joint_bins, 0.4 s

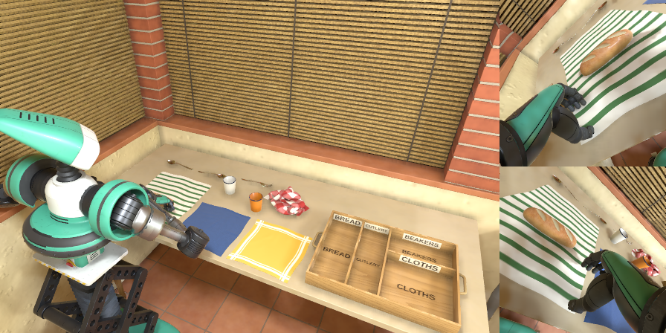R joints 38 33 -67 129 8 -98 73, 373 -32 868, 1 0 -100, 100 -3 1, 74, tips 15 2 125, 21 92 125, 4 91 125, -12 91 122, -27 91 108. L joints -8 61 -21 135 17 -65 54, 367 223 827, 0 -1 -100, -100 2 0, 46, tips 15 -17 124, 21 -77 125, 4 -78 125, -13 -78 122, -28 -80 109. Torso joints 283. Base. Camera -555 -961 1915, 76 37 -54, 44 -90 -1

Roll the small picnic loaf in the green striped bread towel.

121 130 122 123 119 137 132 162 128 132 128 128 121 128 128 123 128 128 123 128 128 122 129 128 127 127 127 127 129 128 122 128 128 128 128 128 128 128 128 128 128 128 128 128 128 128 128 128 128 128
